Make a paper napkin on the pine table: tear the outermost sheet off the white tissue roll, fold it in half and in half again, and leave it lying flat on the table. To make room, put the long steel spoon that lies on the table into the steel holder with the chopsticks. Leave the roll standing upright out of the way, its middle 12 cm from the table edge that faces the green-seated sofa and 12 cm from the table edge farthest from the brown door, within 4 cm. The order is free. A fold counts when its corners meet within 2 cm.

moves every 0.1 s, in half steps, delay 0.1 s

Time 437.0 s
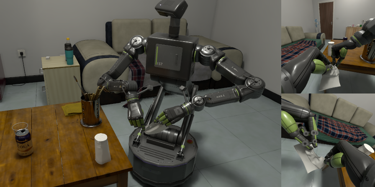C524 R506663503531595492502491400000t514538626i517550625m507544567r491540559l479540554e449641592 L523653504432571520557533575000t514460625i516448626m507455564r489458557l478459552e642609524

Rm500500497l500501498
Rm500501498
Rr500501499l500501499
Rm500501499
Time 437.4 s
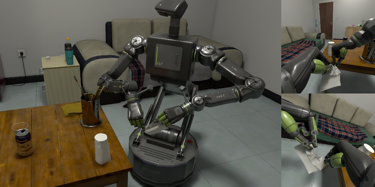C524 R506663503531595492502491400000t514538626i517550625m507544563r490541557l479541552e449641592 L523653504432571520557533575000t514460625i516448626m507455564r489458557l478459552e642609524

Rr500502499
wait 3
R493494504497506507500 L496498500502500503500
R487488506495512515500 L491496496507498507500
R484486505494514518500 L488496496509496511500
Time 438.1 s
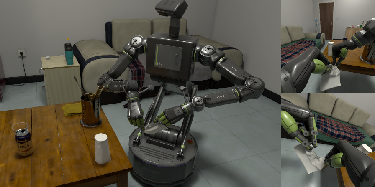C524 R505663503527596490499490401000t514538626i517550625m507545563r490543556l478541551e449641592 L522653504431569521556533576000t514460625i516448626m507455564r489458557l478459552e642610525

R484486505494514518500 L489496497507496512500
R485486507495514519500 L489496497506496510500
R483486506495514519500 L486496497508496509500
R473486505495514519500 L476496496508496509500
